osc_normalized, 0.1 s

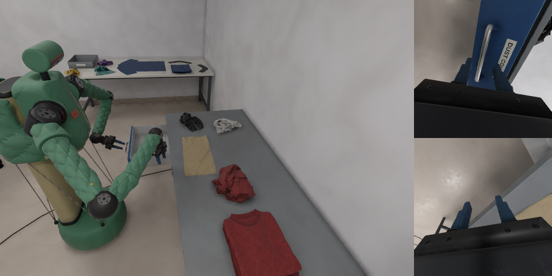R 639 -205 865, 10 1 -99, 56 83 6, 51. L 320 212 695, 88 0 -48, 48 0 88, 44. Base. Camera 655 -1284 1814, 21 78 -58, 97 -22 5

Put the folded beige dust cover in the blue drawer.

[-0.001, -0.001, 0.072, 0.000, 0.000, 0.000, 0.07, -0.002, -0.001, 0.065, 0.000, 0.000, 0.000, 0.20, 0.000, 0.000, 0.000]
